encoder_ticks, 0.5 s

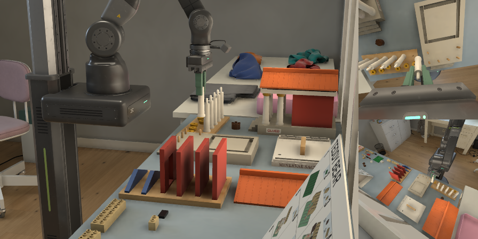R joints -16 31 120 1 29 21, 377 25 171, 0 1 -100, -9 -100 -1, 18. Torso joints 541. Base. Camera 757 -1552 521, -27 93 -27, 96 27 -1
1866,2405,3411,2056,2374,2282,18,541,0,0,2048

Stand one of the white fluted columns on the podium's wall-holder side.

2099,2371,3371,2046,2450,2064,0,541,0,0,2048
